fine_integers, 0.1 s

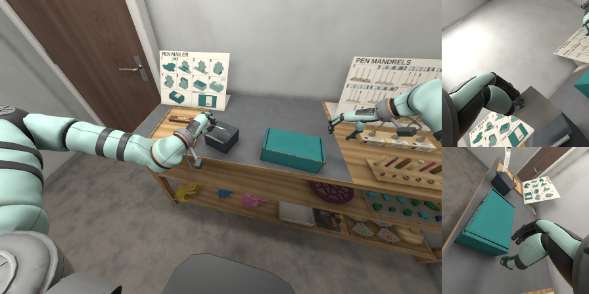R 614 -280 988, 8 -3 -100, 47 88 2, 40, tips 13 14 105, 18 66 105, 3 66 105. L 526 154 1028, 74 -26 -62, -58 20 -79, 0, tips 13 -33 103, 18 -42 104, 3 -43 104. Base. Camera 148 21 1352, 65 19 -74, 24 -97 -3
61372,-27951,98824,7367,29636,-71,3951,1316,1361,10465,1770,6583,10535,318,6561,10498,52561,15432,102818,-14188,19919,-9662,0,1299,-3331,10320,1757,-4245,10421,329,-4308,10396,0,0,0

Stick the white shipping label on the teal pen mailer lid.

61446,-27996,98762,7365,29640,-60,3956,1369,1391,10468,1766,6573,10536,320,6566,10494,54023,10001,103085,-14401,19170,-9717,0,1329,-3904,10196,1722,-3811,10253,344,-4021,10294,0,0,3
